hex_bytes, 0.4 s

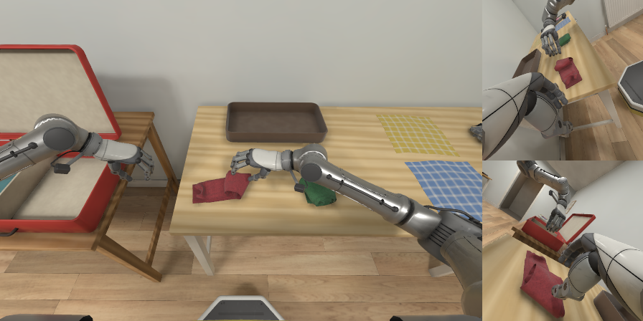R 8 562 405, -52 85 12, -83 -53 18, 49, tips 13 18 135, 25 84 136, 6 84 135, -12 84 131. L -329 533 376, -1 100 0, -96 -1 -27, 36, tips 14 -24 135, 25 -77 136, 6 -77 135, -12 -77 131. Base. Head 0 50. Camera 1467, 0 77 64, 100 0 0

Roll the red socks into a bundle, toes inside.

82579989A7D97EF8337D88057E87F48008198008018198017FF819800800800800800800800A6B800800800800800800800800800800800800800800800800800
